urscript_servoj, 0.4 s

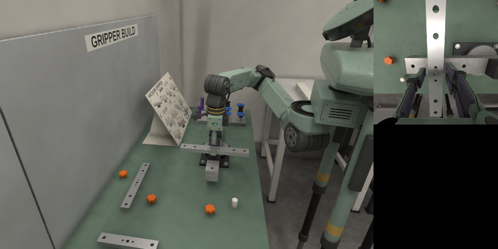R joints 62 105 -66 133 -63 96 65, 536 47 146, 0 0 -100, 17 -99 0, 46. Torso joints 609. Base. Camera 355 824 644, 31 -84 -45, -94 -35 -1
servoj([1.0879, 1.8338, -1.1507, 2.3170, -1.0939, 1.6822, 1.1398])
rq_move(158)
set_torso([0.609])
set_base([0.000, 0.000, 0.0000])

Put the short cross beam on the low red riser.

servoj([1.0388, 1.8995, -1.0841, 2.2301, -1.0128, 1.7212, 1.1452])
rq_move(145)
set_base([0.000, 0.000, 0.0002])
